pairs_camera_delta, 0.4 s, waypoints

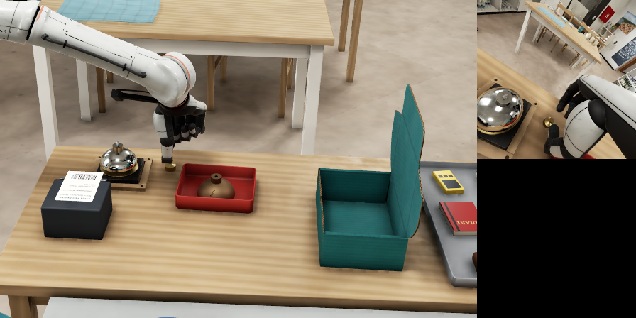R -160 -11 1677, -4 86 50, 7 -50 86, 18, tips 24 39 155, 24 95 157, 9 62 105, -14 57 94, -30 56 85. Base. Camera 887, 3 -86 -51

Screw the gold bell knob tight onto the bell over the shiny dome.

position x=+2 y=+39 z=+25 rotation rx=+0.0 ry=-0.9 rz=-0.5 grip=+1 thumb thumb_x=+0 thumb_y=+0 thumb_z=+0 index index_x=+0 index_y=+1 index_z=+0 middle middle_x=+0 middle_y=+0 middle_z=+0 ring ring_x=+0 ring_y=+0 ring_z=+1 little little_x=+0 little_y=+0 little_z=+0 | base forward=+0 left=+0 turn_left=+0.0
